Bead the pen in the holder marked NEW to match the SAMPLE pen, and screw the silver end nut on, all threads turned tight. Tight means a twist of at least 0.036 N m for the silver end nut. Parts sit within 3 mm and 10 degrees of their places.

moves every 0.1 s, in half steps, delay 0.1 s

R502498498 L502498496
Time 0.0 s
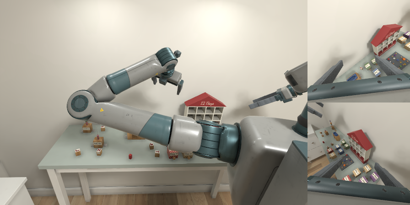C526 R643592447437565542564513576128e737609389 L520572447511568573590525463128e442565372

R502496498 L502496496
R502490498e500492500 L502490496e500492504
R500480496e500484500 L500480498e500484502
R500470496e500472500 L500470498e500472502
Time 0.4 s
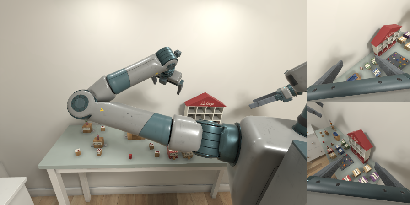C526 R643591447437565542564513576128e737607389 L520571447511568572590525463128e442564372

R502460496e500464500 L500460496e500462502
R502450496e500454500 L502450496e500454506
R502440498e498446502 L502440496e502448510
R502432498e498438504 L502432498e502444516
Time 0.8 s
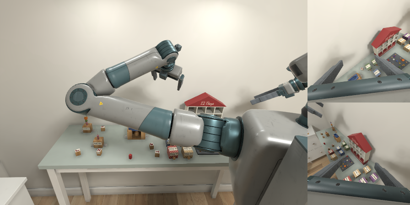C526 R643583447437565542564513576128e737600389 L520563447511568572590525463128e442556372

R502434498e498438504 L500432498e502444512
R502438496e500442502 L500438498e502446508
R500444496e500448500 L502444496e502448504
R500444496e500448500 L502444496e500448504
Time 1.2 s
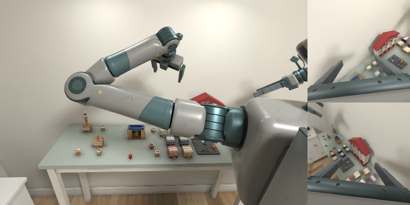C526 R643573447437565542564513576128e737590390 L520553447511568572590525463128e443547373

R502444498e500446500 L502442496e500446504
R502446498e500448498 L502444498e500446502
R502446498e500448498 L502444498e500446502
R502442496e500446500 L500442498e500444502
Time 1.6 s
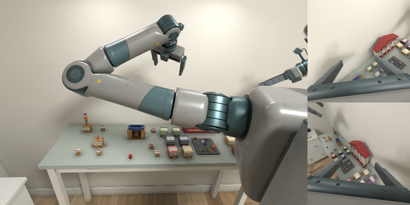C526 R643564447437565542564513576128e737581390 L520543447511568572590525463128e443538373

R502442496e500446500 L500442496e500446502
R502442496e500446500 L500442496e500446504
R502442496e500444500 L502442496e500444504
R502444498e500446500 L502442496e500444502
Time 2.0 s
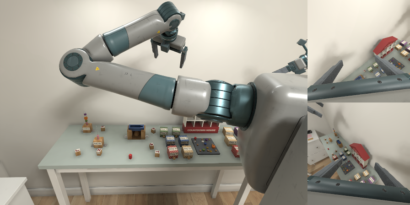C526 R643554447437565542564513576128e737571390 L520534447511568572590525463128e443529373

R502446498e500448500 L502446496e500446502
R500444498e498448500 L502444496e500448502
R500442496e498446500 L502442496e500446504
R500440496e498444500 L502442496e500444502
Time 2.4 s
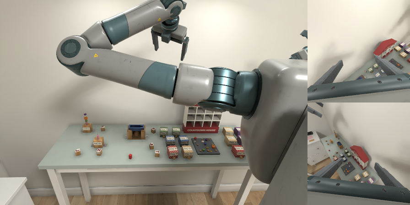C526 R643545447437565542564513576128e737562390 L520525447511568572590525463128e443519373

R502440496e500444500 L500440496e500442502
R502442496e500444500 L500442496e500444502
R502442496e500444500 L500440496e500444504
R502442496e500446500 L502442498e500444504
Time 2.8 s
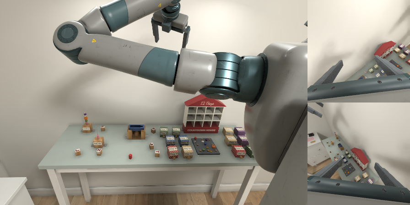C526 R643535447437565542564513576128e737552390 L520515447511568572590525463128e443510373

R502442498e500446500 L502442498e500444504
R502442498e500446500 L502442498e500444504
R502442498e500446500 L502442496e500444502
R502444496e500448500 L502444496e500446502
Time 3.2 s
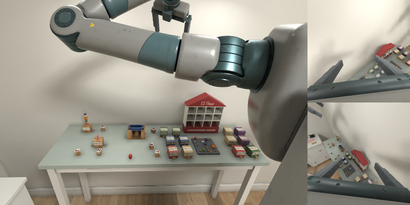C526 R643526447437565542564513576128e737543390 L520506448511568572590525463128e443500373

R502450496e500452498 L502450496e500450500
R502458496e500458496 L500458496e498450492
R502468496e500468496 L500466496e498460492
R502478496e500480498 L500478494e498474496
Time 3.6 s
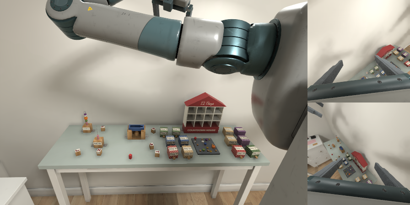C526 R643519447437565542564513576128e737535389 L520498448511568572590525463128e442491372

hold
hold
hold
hold
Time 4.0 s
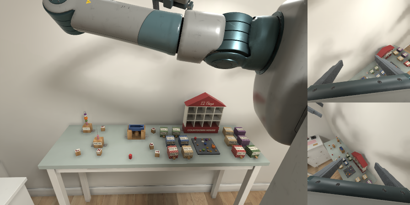C526 R643518447437565542564513576128e737534389 L520497447511568572590525463128e442490372

hold
hold
B498501503
B489506516
L500498496 B476511533
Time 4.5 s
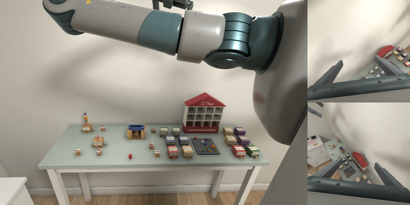C526 R642518447436565542563513577128e735534390 L519497447511568572590525463128e440490368

B465516547
B463516549
B470514540
B484508522
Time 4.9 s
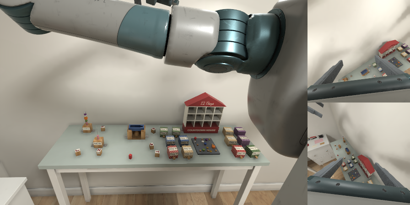C526 R615517438432565534553512584128e715534395 L493497423502568574594525475128e426490335

hold
hold
hold
hold
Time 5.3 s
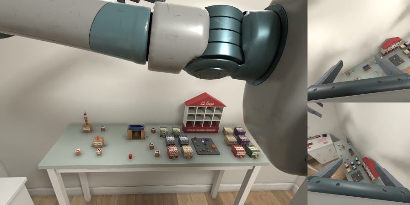C526 R613518440431565532551513585128e714534395 L492498422500568573594525477128e425491335

hold
hold
hold
hold
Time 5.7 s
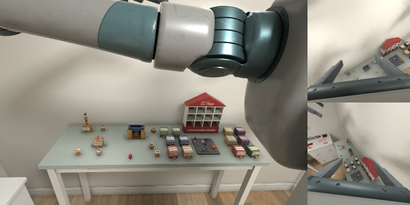C526 R610517437431565532551512585128e713534396 L489497419500568574594525477128e425490332

hold
hold
R502498496
hold
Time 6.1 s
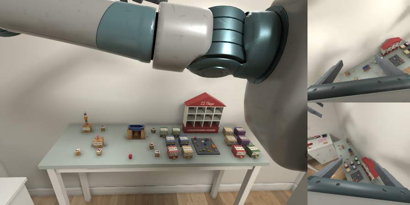C526 R612518439431565532551513585128e713534396 L491497421500568573594525477128e425490333

R500496492 L498498492
R502498496 L504500498500502500500
L516502504498508500500
L532504510498516498500e500508520
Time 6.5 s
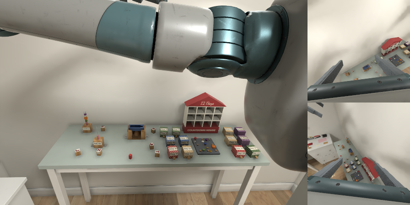C526 R611517438431565532551512585128e713534396 L490497420500568573594525477128e425491334

L546506512498524498500e500512526
L560508514498532496500e500516532
L572508513498540494500e502522544
L586508515500546490500e502532552
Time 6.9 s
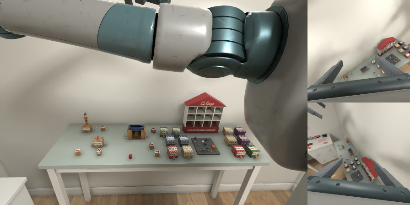C526 R611518439431565532551513585128e713534396 L498499423512569571590523463128e425493339

L598504517502552488500e504540558
L610500517504558484500e506550564
L618496515508564480500e509554570
L620486511512566474500e511564570
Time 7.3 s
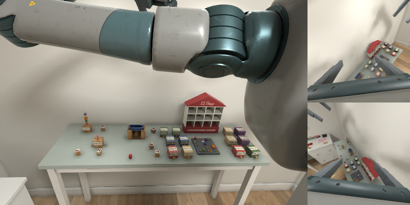C526 R611517438431565532551513585128e713534396 L514500426537567564576517438128e425500349

Re496502502 L618476507518566468500e515576566
L612462507522562462500e519586566
L602450507528558456500e522598562
L586440511532552448500e528608556
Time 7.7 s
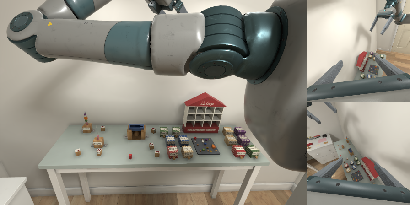C526 R611517438431565532551513585128e713534396 L533496428570552549551513415128e428513360

L566430517538544442500e532620546
L538424530540532436500e536628534
L508420542541520430500e542634524
L474424556541504428500e546638510
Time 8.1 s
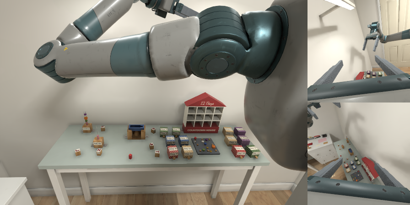C526 R611518439431565532551513585128e713534396 L543485432592516536533518407128e433533366

L439436572539490426500e552642496
L403454587535472428500e556642480
L369482599529458430500e562640466
L339514607521444434500e566636451
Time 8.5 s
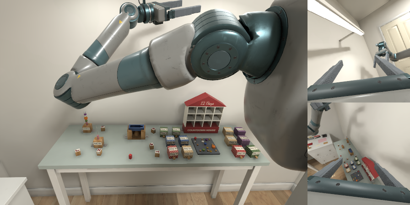C526 R611517439431565532551513585128e713534396 L532475445586469540547522415128e442556363

L313552609512434440500e568630439
L293592606502424446500e569622427
L281632594490418454500e571614417
L273670574480414462500e573602409
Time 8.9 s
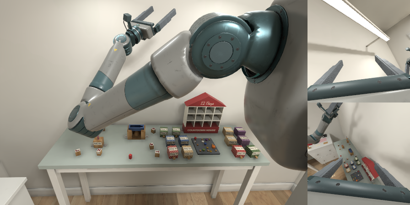C526 R611518438431565532551513585128e713534396 L496488465545440567584502445128e453576351

L272704550470414470500e573590401
L280730522462416476500
L294748494454420482500e569566397
L310758465448426486500e567556397
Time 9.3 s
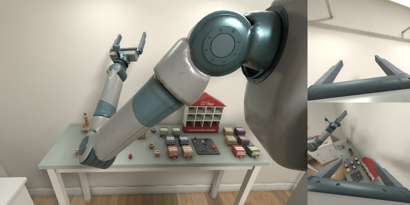C526 R611517438431565532551513585128e713534396 L463519471504450586598484486128e465591334

L328758441444432490500e563544400
L349752419442440492500e561534406
L373738401442448494500e557526412
L395720391444454496500e551518418
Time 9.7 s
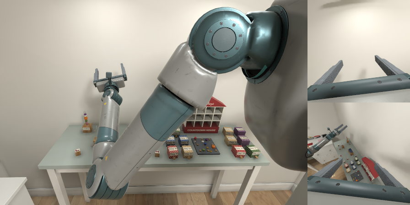C526 R611517438431565532551513585128e713534396 L431567459463483592592482534128e476597317

L413696387448462496500e547514428
L431672391452468496500e542508438
L445644398458474496500e536506448
L461616412466480496500e528504458
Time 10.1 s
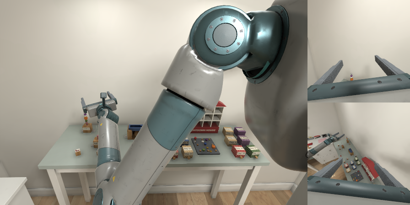C526 R611517438431565532551513585128e713534396 L419595443447507585584492553128e483599305

L473586428474486496500e522502468
L484558448482490498500
L492530470490494498500
L498512486
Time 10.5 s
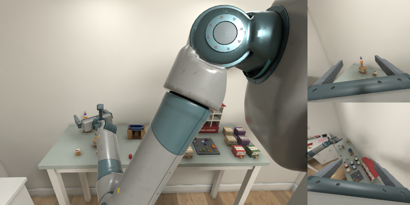C526 R611517438431565532551513585128e713534396 L414610432441520578580499560128e487599300

hold
L500498498
hold
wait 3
L502494496
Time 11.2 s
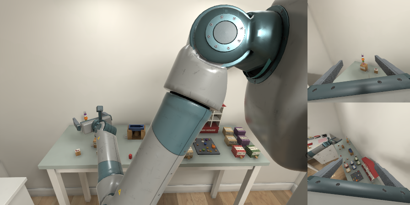C526 R611517438431565532551513585128e713534396 L414611431440521577579500561128e487599300

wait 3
L502498498
hold
hold
L532502500496506500500
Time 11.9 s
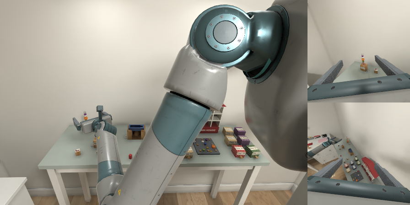C526 R611517438431565532551513585128e713534396 L414610431440521577579500561128e487599300

L564506502490512500500
L604512503484518500500
L628516505482522498500e492484466
L644520505480526498500e492484470
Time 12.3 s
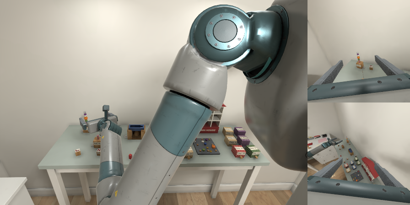C526 R611517438431565532551513585128e713534396 L428612431447527580584504554128e485597295

L648520505480526498500
L650520505480528498500
L650520505480528496500
L650520503480528496500e478490500
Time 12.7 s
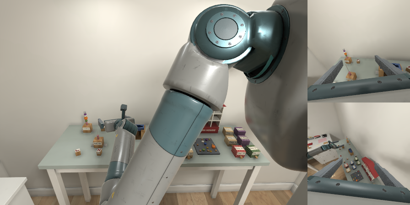C526 R611517438431565532551513585128e713534396 L453616433459537584591508540128e484594291

L650520503478528496500e484496510
L650522503478528498500
L650520505478528498500
L650520503480528498500e490510538
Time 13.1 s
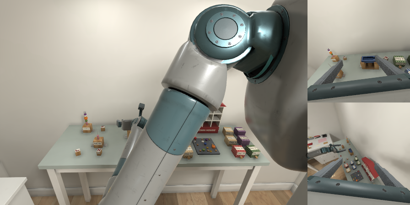C526 R611517438431565532551513585128e713534396 L478620434473548584596511525128e482595294

L648520503480528496500
L648520501480528496500e476508562
L648520501478528496500e477510572
L648520501478528498500e493516578
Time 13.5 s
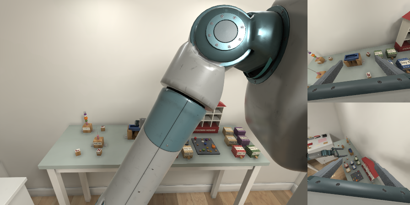C526 R612517438431565532551513585128e713534396 L503623434486557581599512508128e480597302

L650520501478528496500e499520590
L650520501478528498500e501518598
L648520499478528498500e509520604
L648520499478528496500e511518612
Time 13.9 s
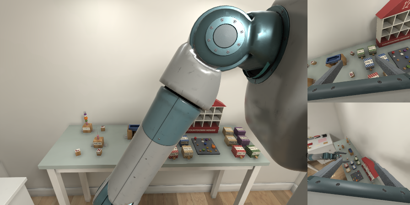C526 R612517438431565532551513585128e713534396 L528627435499567574599511492128e481600316

L648520499478528496500e527522610
L646518499478528496500e541522610
L648518499478528496500e545516616
L648518497478526496500e555516612
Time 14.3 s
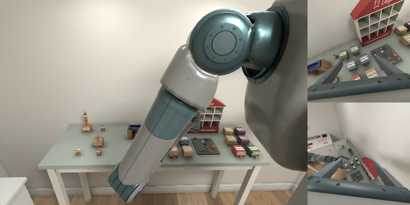C526 R611517438431565532551513585128e713534396 L552631435511576565597507475128e488604334

L646518497480526498500e565512608
L640518497480526498500e561506610
L626514497482524498500e559500600
L598512497484520498500e549498578
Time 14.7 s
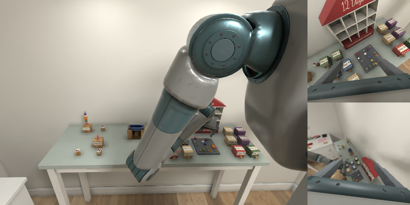C526 R612518438431565532551513585128e713534396 L578634435520583552591503460128e497605352

L570508497488514496500
L540504496
hold
hold
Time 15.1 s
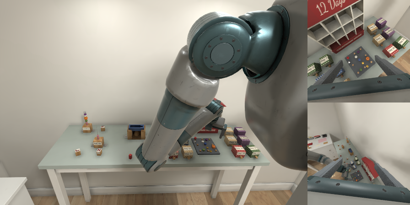C526 R612518438431565532551513585128e713534396 L585635435524585548589500455128e503606357

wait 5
L498500498
hold
hold
L498498498
hold
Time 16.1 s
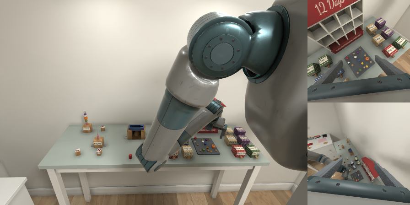C526 R612518438431565532551513585128e713534396 L585635435524584548589500455128e502606357

hold
L496508494502510498460e468488510
L494522488506520496460e434474515
L488538480508534494460e400460515
L486546476510540492460e386446521
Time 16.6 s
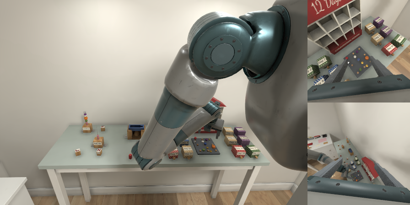C526 R612518438431565532551513585128e713534396 L585639433530583547585500447079e494602358

L484554474510544492460e386438525
L486556474510540492474e400436531
L490556480508530492500e428448531
L494548486504518494500e456462528
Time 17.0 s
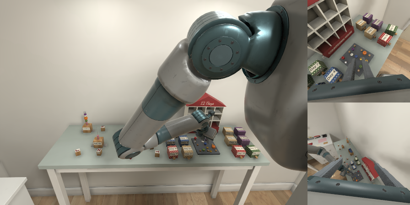C526 R611517438431565532551513585128e713534396 L583648430543579544571500430024e477593362

L498536492e480480520
L498524496
hold
hold
